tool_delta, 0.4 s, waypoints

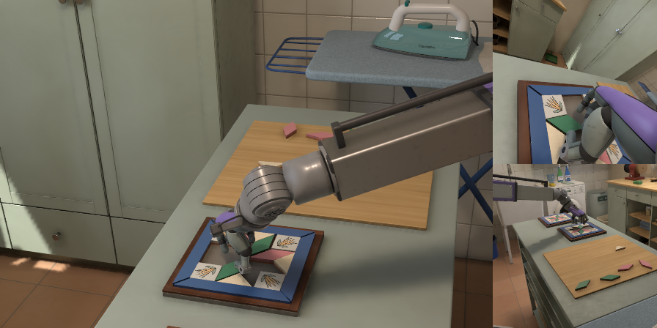R -58 781 1062, -1 100 0, -47 0 88, 19, tips 17 21 105, 17 74 106, 7 36 86, -9 31 78, -18 32 69. Base. Camera 814, -2 48 88, 100 4 0

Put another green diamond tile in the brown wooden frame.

R348558489500500501501t500499500i500502499m500500500r500500499l500500501 B500500500
